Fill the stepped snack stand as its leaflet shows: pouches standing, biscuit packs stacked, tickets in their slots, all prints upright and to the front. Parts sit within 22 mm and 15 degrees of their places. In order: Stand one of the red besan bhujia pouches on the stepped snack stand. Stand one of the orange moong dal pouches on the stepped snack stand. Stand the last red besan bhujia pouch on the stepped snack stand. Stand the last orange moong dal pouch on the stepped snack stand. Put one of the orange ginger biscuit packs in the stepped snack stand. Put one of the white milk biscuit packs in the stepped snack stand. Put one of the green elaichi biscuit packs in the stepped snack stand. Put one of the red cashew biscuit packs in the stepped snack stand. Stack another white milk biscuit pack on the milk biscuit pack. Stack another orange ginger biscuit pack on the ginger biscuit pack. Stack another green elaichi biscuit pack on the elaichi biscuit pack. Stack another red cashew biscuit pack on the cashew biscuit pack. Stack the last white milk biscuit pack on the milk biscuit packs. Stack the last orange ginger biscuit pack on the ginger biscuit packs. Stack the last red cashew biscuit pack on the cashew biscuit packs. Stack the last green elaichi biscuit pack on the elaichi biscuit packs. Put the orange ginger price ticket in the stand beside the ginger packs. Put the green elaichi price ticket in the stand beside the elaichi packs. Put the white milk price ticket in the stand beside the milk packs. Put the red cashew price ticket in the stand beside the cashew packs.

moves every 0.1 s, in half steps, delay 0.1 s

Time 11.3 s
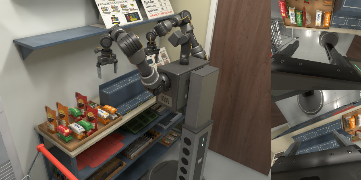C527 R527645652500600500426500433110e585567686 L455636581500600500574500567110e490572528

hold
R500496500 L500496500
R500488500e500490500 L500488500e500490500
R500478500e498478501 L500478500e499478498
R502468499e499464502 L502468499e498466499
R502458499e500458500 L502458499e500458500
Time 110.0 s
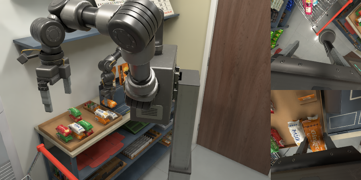C527 R449708616500600500561500579050e486606653 L437585408500600500521500598110e497521386

hold
hold
hold
hold
R515502487500494500500
R536508475500484500500
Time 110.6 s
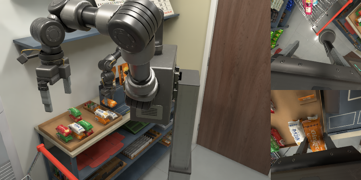C527 R450708615500600500560500580050e486606653 L437585408500600500521500598110e497521386

R567514467500470500500
R593518470500456500500
R607522501500442500500e562512527
R612524539500432500500e599506537
R603524573498426501500e627494539
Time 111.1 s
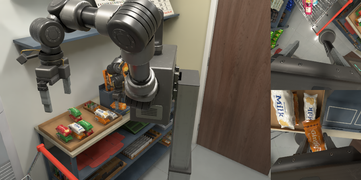C527 R470712612500600500527500596050e493609656 L437585408500600500521500598110e497521386

R594524591498424501500e642490535
R584522600500424500500e645494523
R580522601500424500500
R574522607500426500500
R562522611501430502500
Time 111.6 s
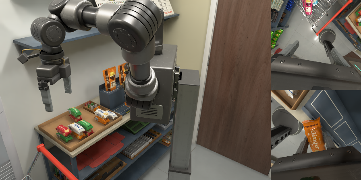C527 R494719636500600499461501592050e527607663 L437585408500600500521500598110e497521386

R541522617501436502500
R518522622500444500500
R496526604502462499500
R485530582502480499500
R480530552
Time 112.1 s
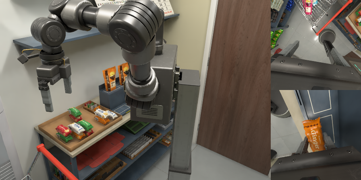C527 R500725665500600500424500565050e538605663 L437585408500600500521500598110e497521386

R484530532
R489530518
R491528511
R493516506
hold
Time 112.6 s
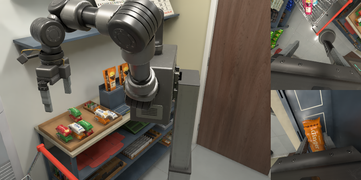C527 R497733672500600500423500564050e529611663 L437585408500600500521500598110e497521386

R498500501
hold
hold
R500500500500500500517
hold
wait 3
